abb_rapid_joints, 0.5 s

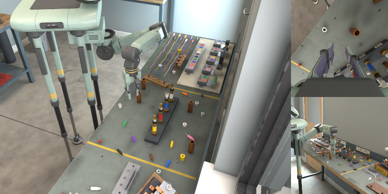R joints 8 112 75 112 64 95 -53, 378 -395 966, 0 0 -100, 94 34 0, 34. Torso joints 602. Base. Camera 365 -1485 1854, 6 76 -64, 100 -7 0
MoveAbsJ [7.8,112.3,74.8,111.5,64.0,94.9,-53.5], vmax, fine, tool0;
g_MoveTo 34.1;
Set_torso [601.7];
Set_base [0.0,0.0,0.0];

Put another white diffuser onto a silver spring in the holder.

MoveAbsJ [12.0,109.6,78.0,123.5,67.5,88.7,-76.5], vmax, fine, tool0;
Set_base [0.0,-0.2,0.0];
